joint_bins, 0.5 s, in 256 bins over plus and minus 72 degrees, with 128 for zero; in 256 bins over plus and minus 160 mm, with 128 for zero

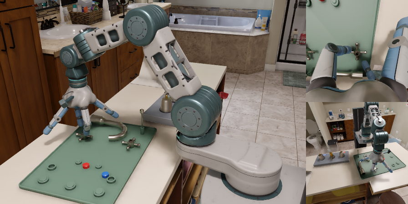R joints 11 -2 28 93 0 59 34, 636 -92 52, 0 0 -100, 74 -67 0, 48, tips 0 -33 157, 124 0 138, 0 33 157, -124 0 138. Torso joints 585. Base. Camera 83 696 589, 31 -85 -43, -94 -34 -1

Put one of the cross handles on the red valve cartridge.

128 128 132 131 128 121 128 61 128 129 128 128 128 127 128 127 128 128 128 127 128 128 128 128
